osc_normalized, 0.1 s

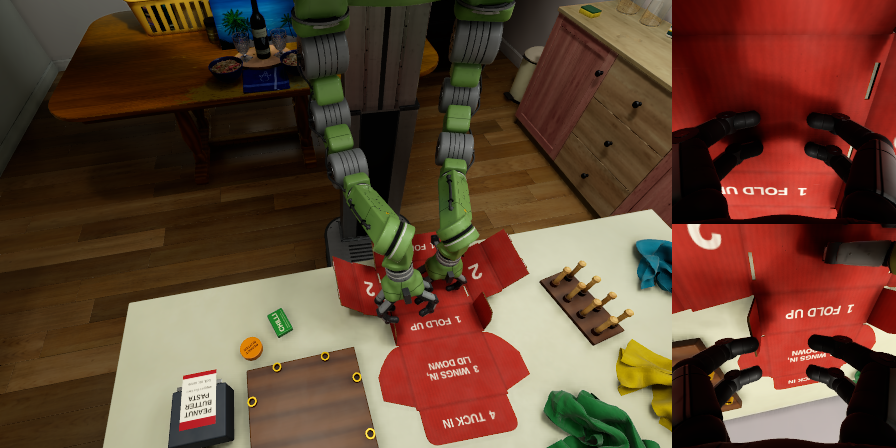R 628 -63 101, 24 18 -95, -5 98 18, 48, tips 18 -32 130, 18 32 131, -18 32 130, -18 -32 130. L 517 59 1, 1 -2 -100, -1 100 -2, 45, tips 18 30 131, 18 -31 131, -18 -30 130, -18 31 131. Base. Camera 968 -259 929, -61 5 -79, 12 99 -3

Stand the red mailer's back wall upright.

[0.122, 0.010, -0.027, -0.029, -0.053, -0.003, 0.25, 0.000, 0.006, 0.000, 0.000, -0.007, 0.000, 0.000, -0.007, 0.000, 0.000, 0.011, -0.003, 0.000, -0.002, 0.000, 0.000, 0.000, 0.000, 0.23, 0.000, 0.000, 0.000, 0.000, 0.000, 0.000, 0.000, 0.000, 0.000, 0.000, 0.000, 0.000, 0.000, 0.000, 0.000]
